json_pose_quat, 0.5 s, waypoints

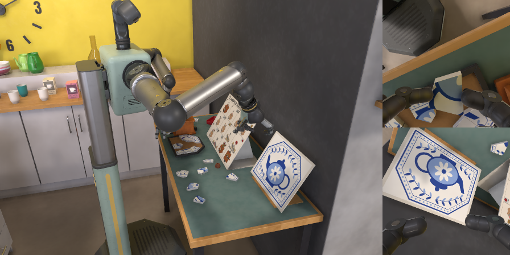R 466 -481 342, 45 14 -88, -47 88 -10, 41, tips 0 -30 130, 23 100 132, 0 28 131, -23 102 129. L 277 197 79, -3 -3 -100, 64 77 -4, 30, tips 0 26 130, 23 -81 143, 0 -22 131, -23 -81 143. Base. Camera -192 -1390 903, 33 83 -44, 92 -38 -3
{"right": {"position": [0.466, -0.481, 0.342], "rotation": [0.242, -0.249, 0.938, 0.010], "gripper": 0.041, "thumb": [0.000, -0.030, 0.130], "index": [0.023, 0.100, 0.132], "middle": [0.000, 0.028, 0.131], "ring": [-0.023, 0.102, 0.129]}, "left": {"position": [0.277, 0.197, 0.079], "rotation": [0.008, -0.340, -0.940, 0.018], "gripper": 0.030, "thumb": [0.000, 0.026, 0.130], "index": [0.023, -0.081, 0.143], "middle": [0.000, -0.022, 0.131], "ring": [-0.023, -0.081, 0.143]}, "base": [0.000, 0.000, 0.000]}

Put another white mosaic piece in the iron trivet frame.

{"right": {"position": [0.466, -0.482, 0.342], "index": [0.023, 0.103, 0.128], "ring": [-0.023, 0.103, 0.129]}, "left": {"position": [0.336, 0.082, 0.063], "rotation": [0.008, -0.591, -0.807, 0.015], "gripper": 0.015, "thumb": [0.000, 0.008, 0.120], "index": [0.023, -0.078, 0.145], "middle": [0.000, 0.004, 0.115], "ring": [-0.023, -0.078, 0.145]}}
